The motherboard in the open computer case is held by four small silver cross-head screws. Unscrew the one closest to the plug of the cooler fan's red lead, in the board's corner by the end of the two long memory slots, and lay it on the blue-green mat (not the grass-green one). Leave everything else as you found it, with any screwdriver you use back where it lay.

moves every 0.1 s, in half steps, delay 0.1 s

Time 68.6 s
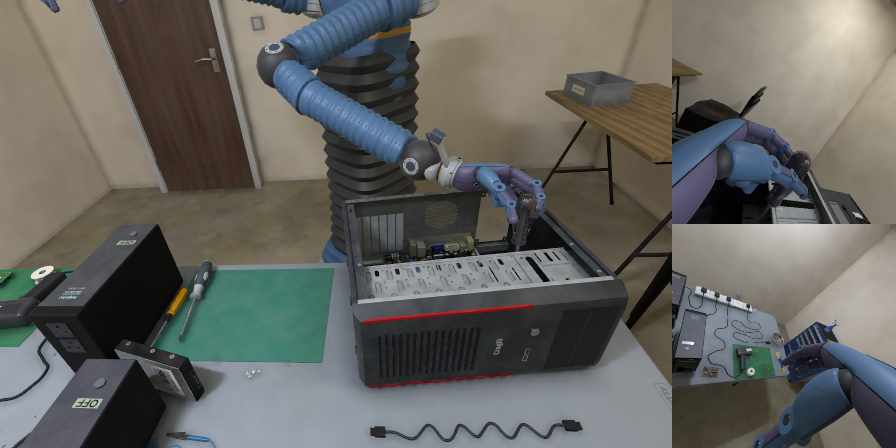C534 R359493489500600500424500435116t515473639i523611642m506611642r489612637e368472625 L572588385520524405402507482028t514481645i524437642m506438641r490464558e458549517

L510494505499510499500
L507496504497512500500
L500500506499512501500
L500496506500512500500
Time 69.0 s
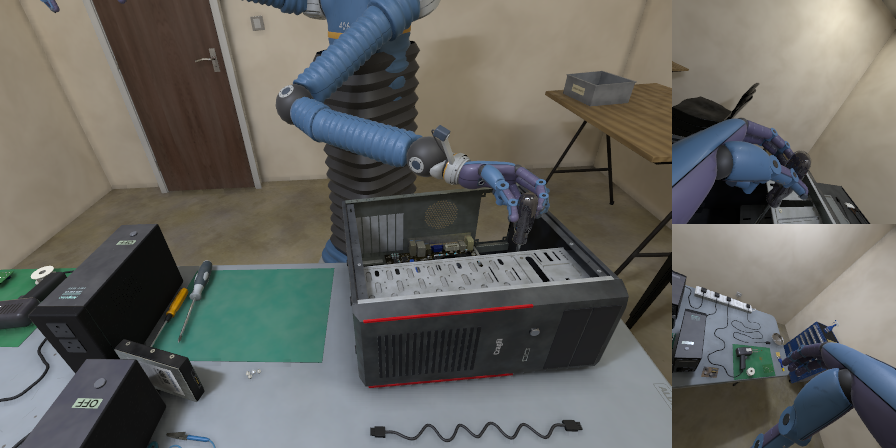C534 R359493489500600500424500435116t515473639i523611642m506611642r489612637e368472625 L573589385512525404401507490028t514481645i524437642m506438641r490464558e467579529

L501494504499514499500
L504496504499518499500
L506496503499522501500
L506496503499526501500
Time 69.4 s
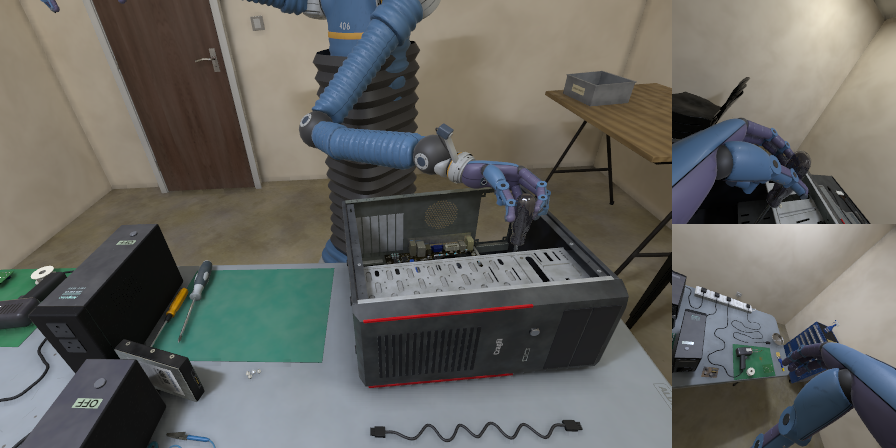C534 R359493489500600500424500435116t515473639i523611642m506611642r489612637e368472625 L572589385501525403400507501028t514481645i524437642m506438641r490464558e483601538

L506494503499528499500
L506494503499528499500
L506494503500526500500
L508496503500532500500e641570521
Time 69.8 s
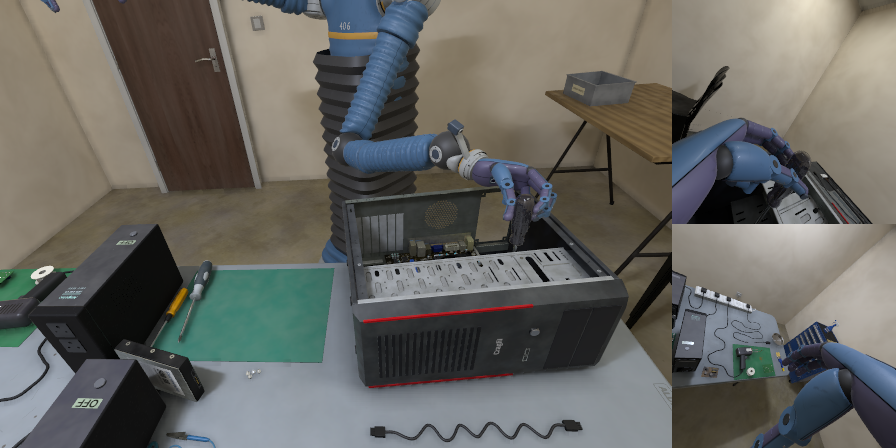C534 R360493489500600500424500435116t515473639i523611642m506611642r489612637e368472625 L572589385483525405402507520028t514481645i524437642m506438641r490464558e508620544

L511494500499546501500e672570517
L516494499499556501500e684556509
L516492499497558500500e678536497
L514492498499560499500e691520493
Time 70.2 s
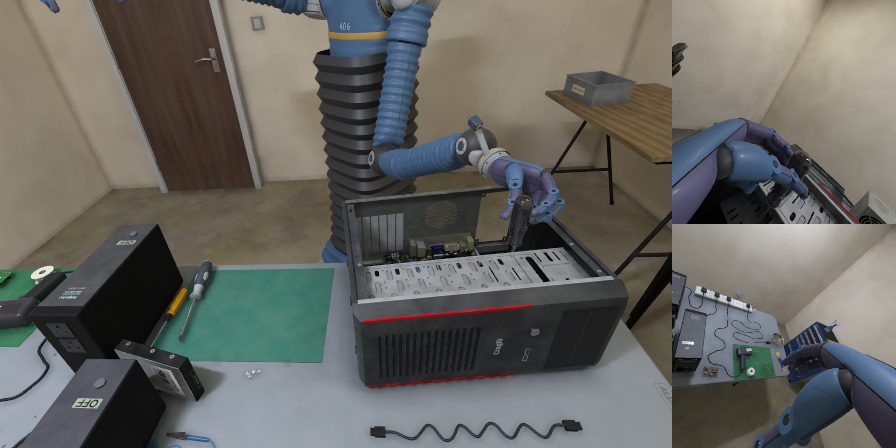C534 R360493489500600500424500435116t515473639i523611642m506611642r489612637e368472625 L572589385452525416414506551028t514481645i524437642m506438641r490464558e544632547

L514492498499562499500e718504490
L514490495499564501500e731482483
L513492493501566501500t503478500i498513495e674466460
L513494491500570500500e612454433
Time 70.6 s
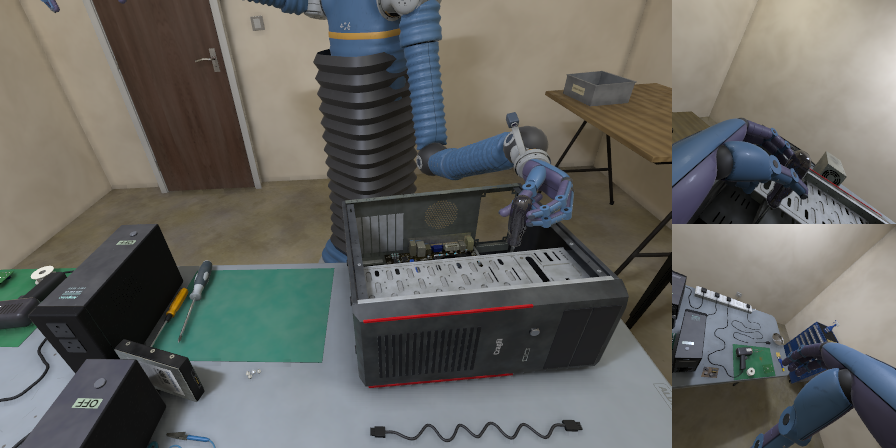C534 R360493489500600500424500435116t515473639i523611642m506611642r489612637e368472625 L572590385420525445445506583028t514481645i524437642m506438641r490464558e586629543

L510494488497576500500e593440412
L510492488499570501500
L510492490499554501500t503476499i498514495
L507492496499532501500
